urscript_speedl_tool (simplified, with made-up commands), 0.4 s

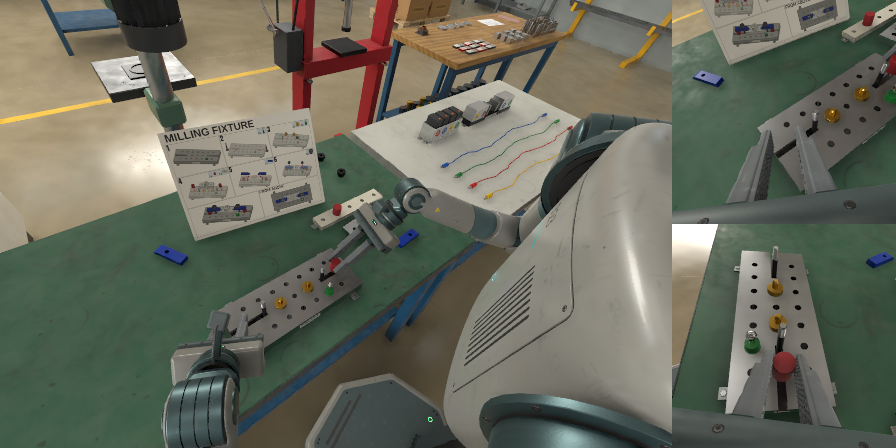R 69 672 456, -63 70 -33, -46 0 89, 27. L -141 612 260, -11 69 72, 99 0 15, 28. Camera 1603, 8 75 66, 99 -10 0

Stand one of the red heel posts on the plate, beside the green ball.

right: speedl(in_tool([-0.012, 0.001, 0.010, 0.00, 0.00, 0.00]), a=5)
right: rq_move(255)
left: speedl(in_tool([0.000, 0.000, 0.000, 0.00, 0.00, 0.00]), a=5)
left: rq_move(199)
